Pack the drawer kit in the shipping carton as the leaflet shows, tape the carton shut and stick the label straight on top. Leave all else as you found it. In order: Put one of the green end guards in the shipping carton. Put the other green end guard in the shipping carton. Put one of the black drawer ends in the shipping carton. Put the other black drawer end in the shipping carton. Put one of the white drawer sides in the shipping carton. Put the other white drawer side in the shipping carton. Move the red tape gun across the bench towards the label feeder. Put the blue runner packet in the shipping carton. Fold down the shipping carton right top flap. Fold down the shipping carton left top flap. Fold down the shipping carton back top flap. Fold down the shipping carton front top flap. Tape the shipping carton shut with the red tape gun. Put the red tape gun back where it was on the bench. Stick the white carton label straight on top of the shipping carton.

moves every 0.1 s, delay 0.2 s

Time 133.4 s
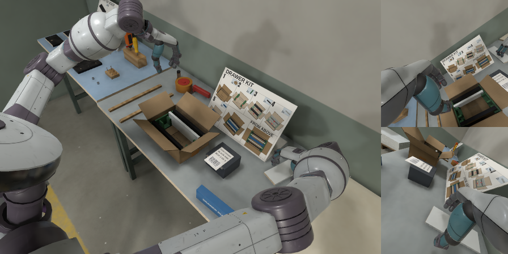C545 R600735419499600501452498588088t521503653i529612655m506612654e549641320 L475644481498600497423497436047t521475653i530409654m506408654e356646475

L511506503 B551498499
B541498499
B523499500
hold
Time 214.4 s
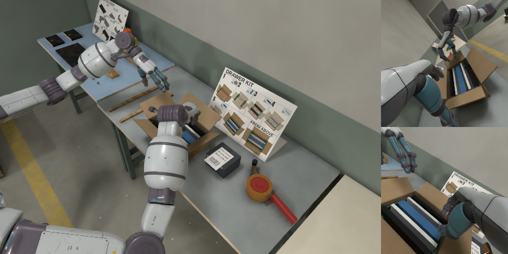C545 R496705457500597524556480581030t522532653i530583655m506583654e462702319 L454697517526596491427526564119t521514652i530370653m506370654e327699512

R531498446512487500500
R531498447512487500500
R530498449511487500500
R526499456509489500500
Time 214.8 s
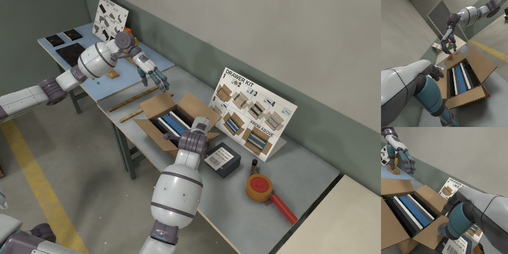C545 R507703437496592539540466585030t522532653i530583655m506583654e458703296 L454697517526596491427526564119t521514652i530370653m506370654e327699512

R520500467507491500500e494504487
R511501482504495501500e497501493
R505501493
hold
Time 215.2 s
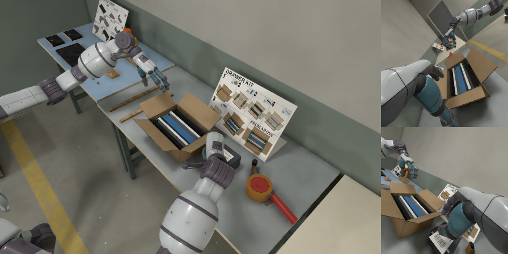C545 R517702420490586549526454585030t522532653i530583655m506583654e454705286 L454697517526596491427526564119t521514652i530370653m506370654e327699512

hold
hold
R500500500
hold
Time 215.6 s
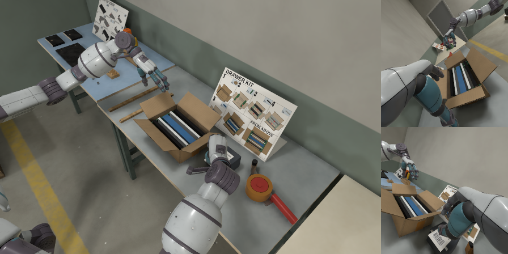C545 R518702418489586550525454585030t522532653i530583655m506583654e454705285 L454697518526596491427526564119t521514652i530370653m506370654e327699512

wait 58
R498510502i500499500 L502510499
R496520504t500504500i500496500m500496500 L504521498
R494532507500499500500t500505500i500495500m500495500 L507533496
R494534508i500495500m500495500 L508536496
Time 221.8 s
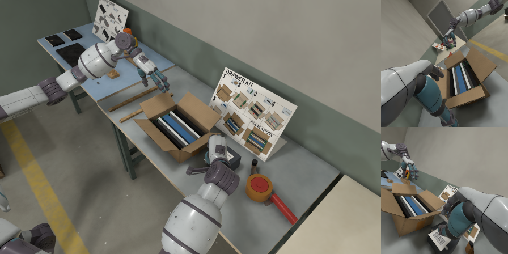C545 R517704418489586550525454585030t522533653i530582655m506583654e454705285 L454699517526596491427526564119t521514652i530370653m506370654e327699512

R494533507500499501500t500504500i500495500m500495500 L507534496
R495524505t499504500i500495500m500495500 L505525497
R497513503t499504500i500494500m500495500 L502512498
Rt500504500i500494500m500495500
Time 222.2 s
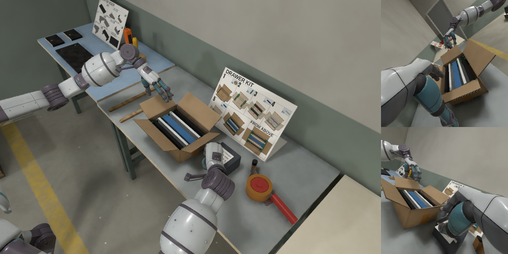C545 R515717421487586550525454585017t522538653i530576655m506576654e451711286 L457713516526596490427526564119t521514652i530370653m506370654e327706510

Rt500504500i500494500m500495500
Rt500504500i500494500m500495500 L500500501
Rt500504500i500495500m500495500
Rt500505500m500495500
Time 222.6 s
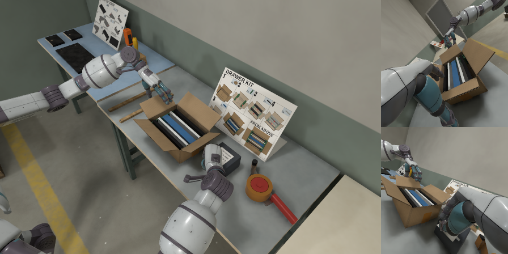C545 R515719422487586550525454585006t521543653i530568655m506570654e450713286 L458714515526596491427526564119t521514652i530370653m506370654e327707509

Rt500505500
Rt500505500
Rt500505498i500496498m500498499
Rt502516494i499488495m501495497
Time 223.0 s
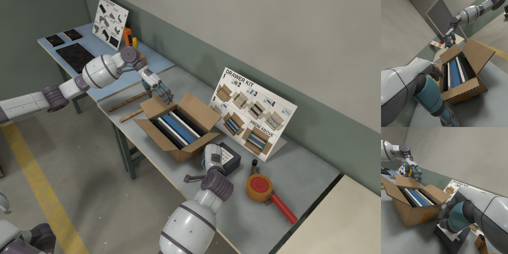C545 R515719422487586550525454585000t521549654i530565655m506564654e450713286 L458715516526596491427526564119t521514652i530370653m506370654e327707509

Rt502517494
Rt501508498i500494498m500499500
Rt501500500i500498499m500501501
Rt500500499i500498499
Rt500500499i500498499
hold
